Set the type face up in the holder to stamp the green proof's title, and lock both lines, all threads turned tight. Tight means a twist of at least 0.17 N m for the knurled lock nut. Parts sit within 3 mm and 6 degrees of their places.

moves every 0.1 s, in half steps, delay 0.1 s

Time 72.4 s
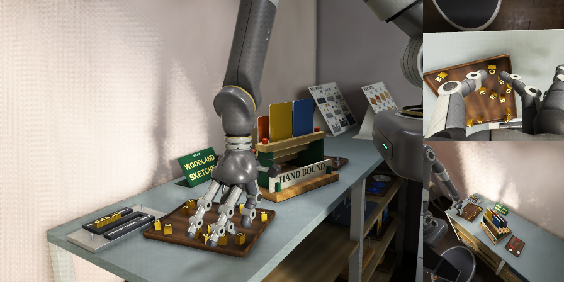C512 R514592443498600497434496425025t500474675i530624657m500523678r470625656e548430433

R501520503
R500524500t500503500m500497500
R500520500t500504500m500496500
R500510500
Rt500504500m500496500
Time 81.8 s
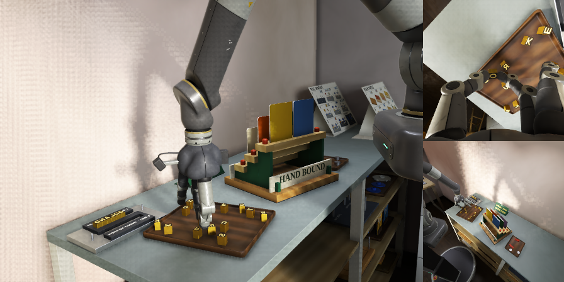C512 R490586447498600504471495596015t500479675i530608671m500517678r470609669e537444398

R406498567505474503500i500498501m500486495r500496502
R400500573507472504500i500496502r500496502
R397500576507472504500r500495502
R398500574506470506500i500496502
R398500574506470506500i500495502r500496502
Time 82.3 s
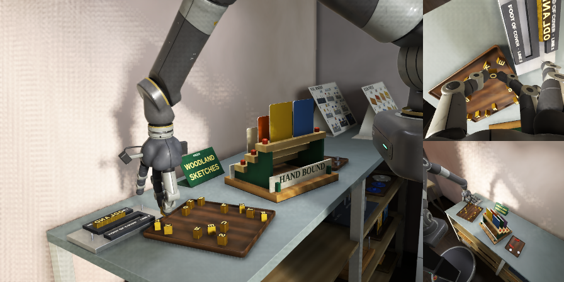C512 R463585466495599509448490585015t500479675i530604672m500517678r470599674e525458411

R402502572504472508500i500495502r500496502
R411506563504476508500i500495502e470558557
R433508547504482508500i500495502
R458514527503488507500
R481514514
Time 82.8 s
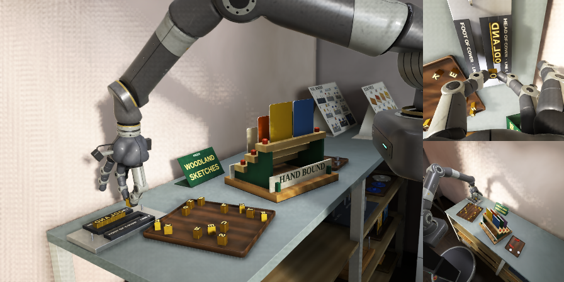C512 R442587482489599511432484571015t500479675i530597675m500517678r470595676e519470423

R495510504501498503500
R498506499
R501504498
hold
R500500500
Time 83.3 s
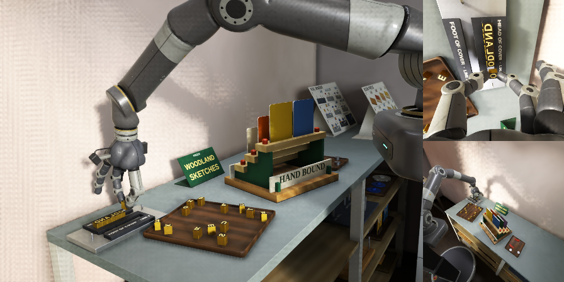C512 R439589484487598511430483569015t500479675i530595676m500517678r470595676e518473425

hold
hold
R501504498499502502500
R503508499499506502500
R503512499499504502500
R499514497
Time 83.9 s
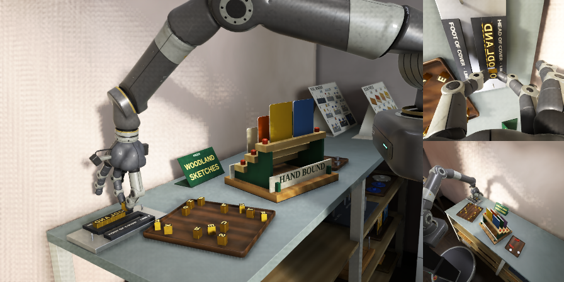C512 R439590484486598511432482571015t500479675i530595676m500517678r470595676e518473425

R498512499
R498508499
R501506498498500499500
R501504498498500496500
R497502501494500491500
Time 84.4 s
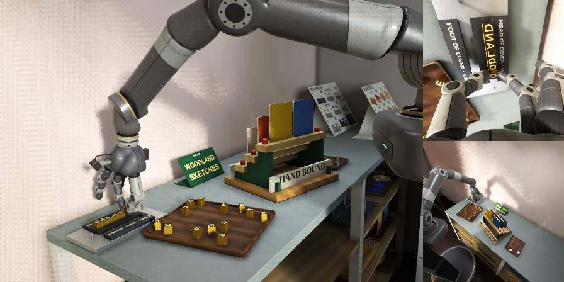C512 R439593483486598510432483571015t500479675i530595676m500517678r470595676e517475426

R494504501489500488500t500507498m500489496
R493506503489500488500t500502499m500496499
R494506501492500490500t500499500m500501500
R497502501496500495500t500498500m500502500
Rt500498500m500502500
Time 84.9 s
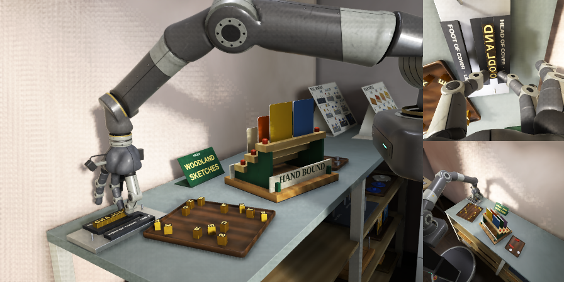C512 R438595484496600503431495572016t500479675i530595676m500518678r470595676e515483432

Rt500498500
hold
R500498500t500497500m500502500
R500486500t500497500
R502472501t500499500i500508496m500503500r500508496
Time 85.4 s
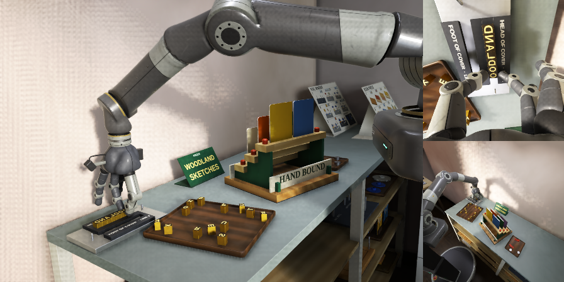C512 R438594483496600502431496572022t500476675i530595676m500521678r470595676e515483433

R510464499498502499500i500519490r500517491
R521464497498504499500i500520488r500520488
R548474493500510500500i500518488r500519487
R578488491501516498500i500512490r500513490
R601496488501522498500t500499500i500509493r500509492e525432454
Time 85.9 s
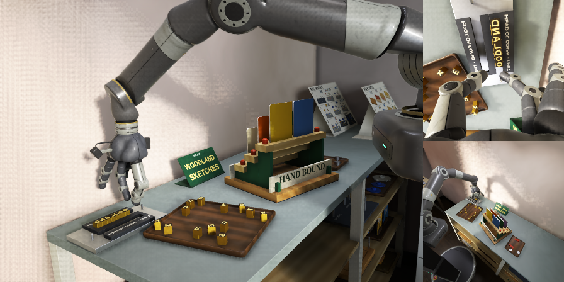C512 R446586483496600502435496576025t500475675i530618663m500523679r470617663e518473430

R614498487501524498500r500505495e530430455
R622500485499524497500r500503497e535432465
R622500485499526497500e536436474
R623500488499526497500e536444478
R621500486499524497500r500501500
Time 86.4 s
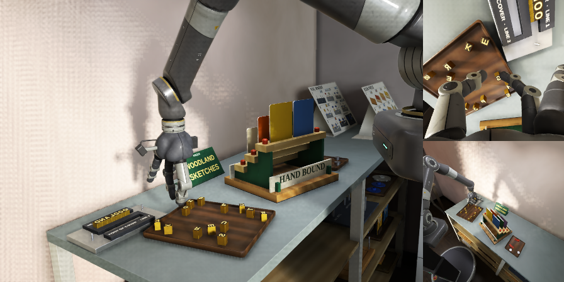C512 R478586479497600503455496589026t500474676i530624657m500523679r470624657e527454420

R621500486499526497500
R621500486499526497500
R623500488499524497500
R621500486499524497500
R611504487499524497500e529470507
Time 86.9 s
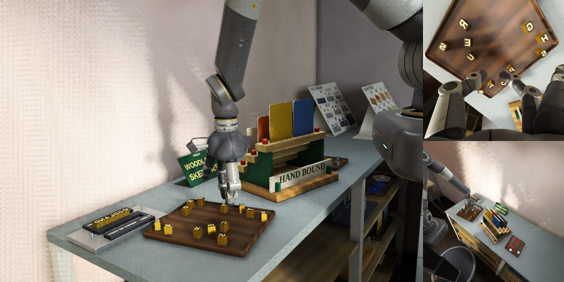C512 R516586474498600503479496598026t500474676i530624657m500523679r470625657e540437419

R596510489499520497500e518480512
R565516492499514497500e508492517
R538520496501508498500e498502518
R517520499e492508512
R504514501
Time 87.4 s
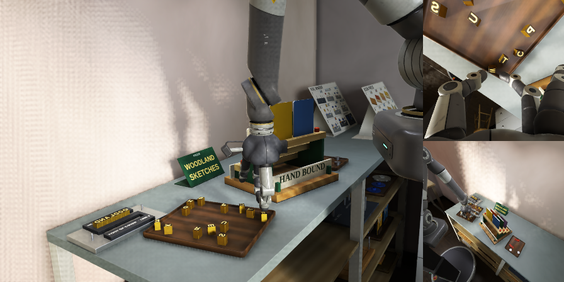C512 R532590472499600504491496600026t500474676i530624657m500523679r470625657e543434423

R500508500
R498504499
hold
hold
R500500500
hold
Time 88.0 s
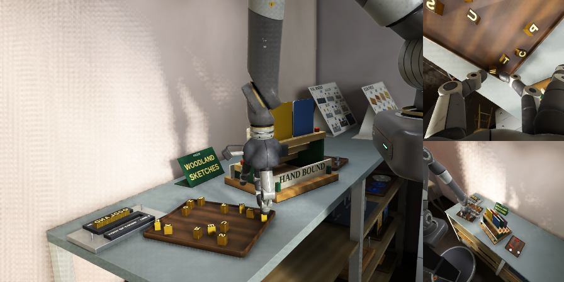C512 R532591472500600504491496600026t500474676i530624657m500523679r470625657e542435424

R500502500
R500508500
R502514501
R502520501
R500524500t500503500m500495499
R500520500t500504500m500494499
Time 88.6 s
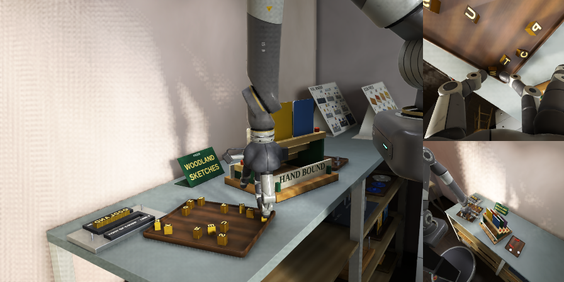C512 R532594472500600504491496600026t500474676i530624657m500523679r470625657e540437426

R500510500m500494500
Rt500504500m500495500
R499506502500500500500m500495500
Rt500504501m500500499
Rt500500501m500497499
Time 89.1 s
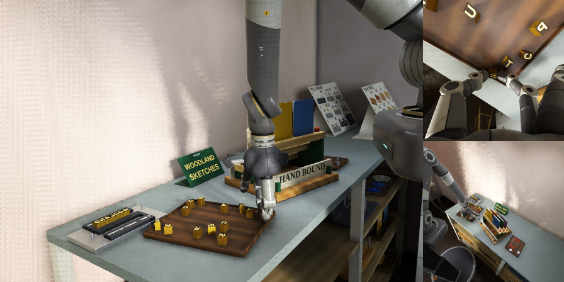C512 R532597472500600503491497600017t500477675i530624657m500518679r470625657e539438428

R501504503t500504499i500498501m500491497r500498502
R499492504t500507497i500494505m500485495r500494505
R498476503t500509496i500493506m500485494r500491507
R496456499t500510496i500492506m500485494r500492507
R488448500502496501500i500492506r500492506
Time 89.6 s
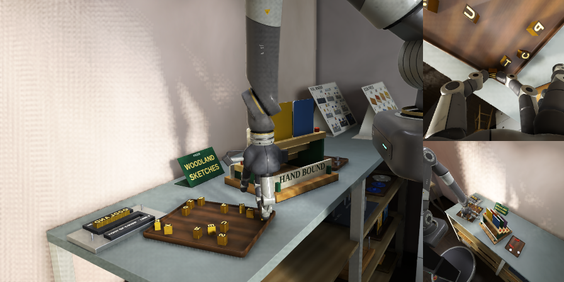C512 R532594472500600503491497600014t500478676i530620661m500516678r470619662e540437427

R465460506502490501500t500509497i500492506r500492506
R437476511503484499500i500492505r500492505
R407490513504476498500i500492505r500492505
R389498516504472501500i500493504m500486495r500493504
R381500517506470502500i500492504r500493504e461542484
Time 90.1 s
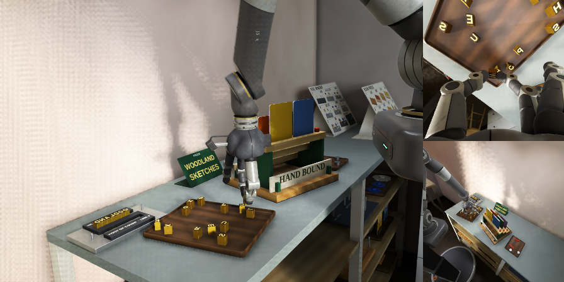C512 R515585475499600506476494597014t500478675i530606671m500516678r470606671e539438418

R379500521505468503500e460544488
R378500518505468503500i500494503r500495503e464544500
R380500519507468504500i500494503r500496502e467544510
R379500521506468506500e467544514
R379500521504470505500
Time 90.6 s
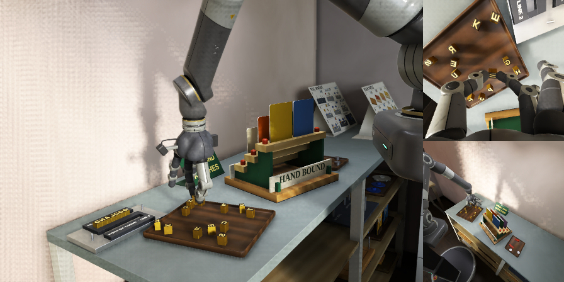C512 R485585480496599509451490586014t500478675i530598675m500516678r470599675e531448417

R379500521504470505500
R380500519506468506500r500498500
R390502518504470508500
R404506516503476507500r500498501
R431510514501484506500
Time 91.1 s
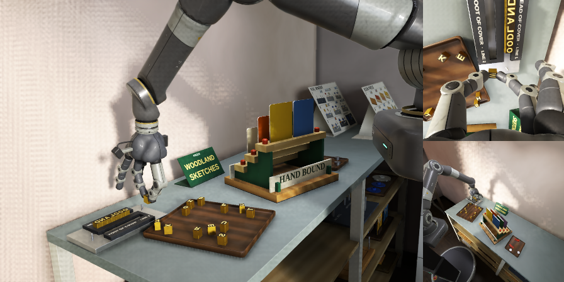C512 R452586485490599511428485568014t500478675i530595676m500516678r470596676e522463423

R460514510501490503500
R485512505501494503500
R497510501
R500506500
hold
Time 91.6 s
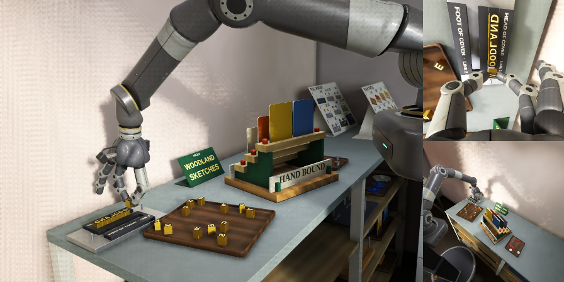C512 R441589487487599511422483560014t500478675i530595676m500516678r470595676e518471428

hold
hold
R501502503
R501508503
R501512503
R500514500
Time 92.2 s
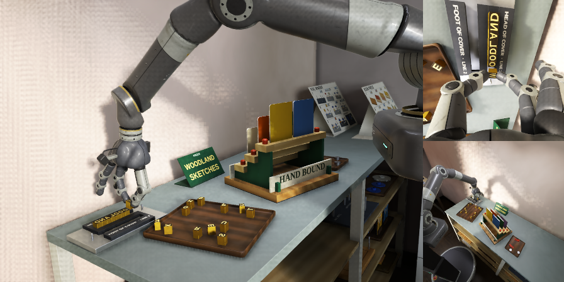C512 R441591487487599511422483560014t500478675i530595676m500516678r470595676e518472429

R501512498
R501510498
R501506498498500499500
R499504497498500496500
R497504501494500491500
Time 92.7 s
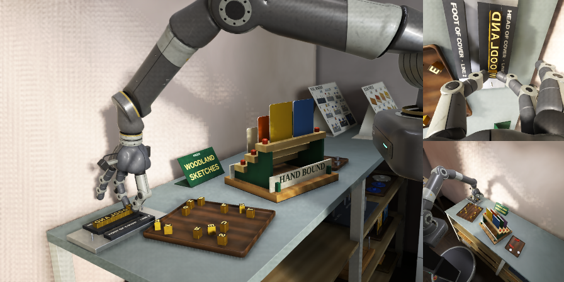C512 R441593487487599510422484561014t500478675i530595676m500516678r470595676e517474429

R493504503490500489500t500507497m500489496
R493506503489500488500t500502499m500496499
R494504501490500489500t500499500m500501500
Rt500498500m500502500
Rt500498500m500502500
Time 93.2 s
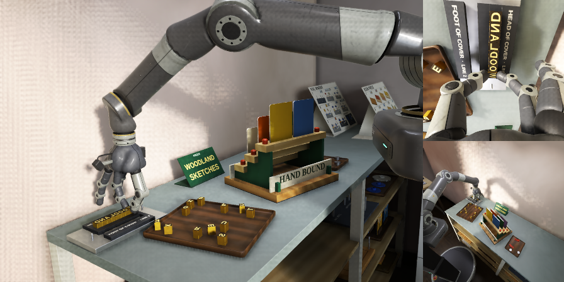C512 R440595487497600502421496561016t500477675i530595676m500517678r470595676e516482435

Rt500498500
hold
R499498502i500511494m500504499r500511494
R500488500i500517491r500517491
R502474501i500520488m500504500r500519489
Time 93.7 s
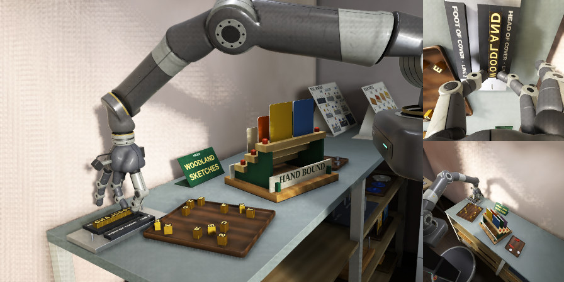C512 R440594487497600502421497561021t500475675i530596676m500519678r470597676e516483436

R508464503500506500500i500516489r500518487
R520464506500514500500i500513490r500512490
R545474515500534500500i500509492r500509492e507464478
R573488524498554499500i500506495r500508493
R595496531498568499500r500505496
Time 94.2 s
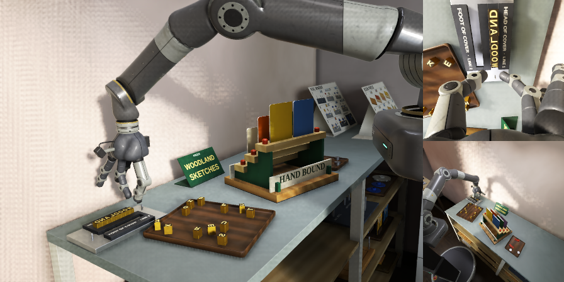C512 R445587489497600503430496572024t500475675i530621660m500523678r470618662e518475433

R609498538501578498500r500505496
R615500540501584498500
R613502539500584500500
R604506535498576499500e503490488
R589510532499564497500r500502498e498502492
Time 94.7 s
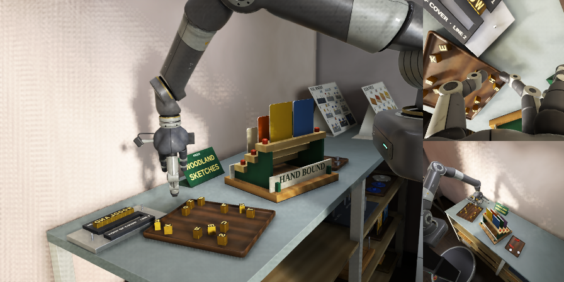C512 R475586498499600504498496600024t500475675i530625657m500523678r470623658e522463427

R561516521501544498500
R534520510501524498500
R516518505499510497500
R503514502
R500508500500500500500
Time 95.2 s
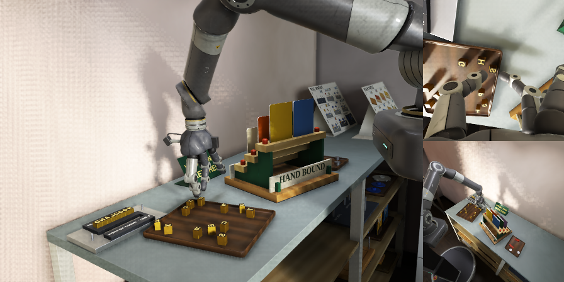C512 R490590504501600503535497594024t500475675i530625657m500523678r470623659e521465427

R500504500
R500502500
hold
hold
hold
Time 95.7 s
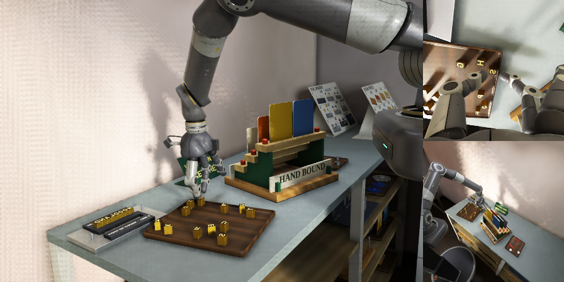C512 R490592504501600503535497594024t500475675i530625657m500523678r470623659e521466427

R500506500
R500514500
R500522500
R500524500t500503501m500496500r500502498
R500518500t500504501m500495500
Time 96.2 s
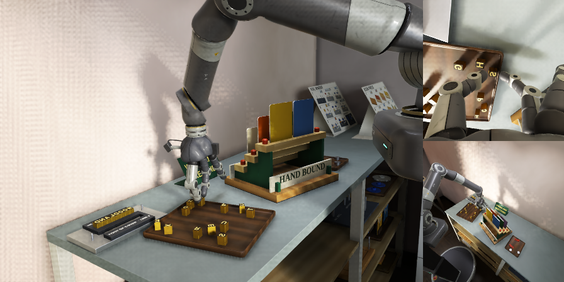C512 R490595504501600503535497594024t500475675i530625657m500523678r470623659e520467428

R500510500t500504500m500495500
Rt500505500m500495500
Rt500506500m500500499
Rt500503499i500499501m500494498r500502498
Rt500506497i500494505m500488495r500499501
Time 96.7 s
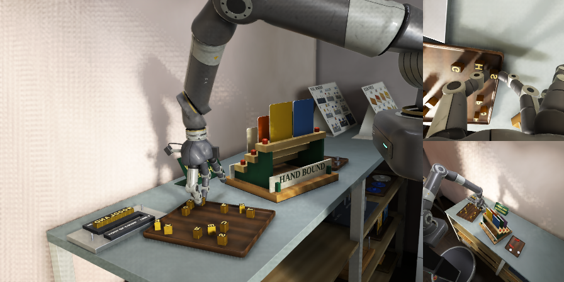C512 R490597504501600503535497594017t500480676i530624657m500520679r470622660e519469429

R500498500t500508496i500493506m500482493r500495504
R501488498i500492506r500492506
R499472497i500492506r500491507
R497456498500496500500i500492506r500492506
R492448495501490498500i500492505m500484494r500492505
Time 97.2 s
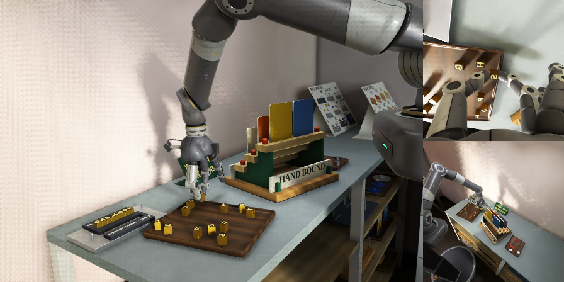C512 R490593503501600503535497594014t500481675i530614665m500518678r470613666e520467428

R470458483504474498500i500492505r500496503
R447476468506454499500i500492505r500497502
R424490455507432497500i500492505r500496502e500498474
R408496447508416498500i500492505r500499501e500502474
R401500440509408501500i500494503r500499501e500500481
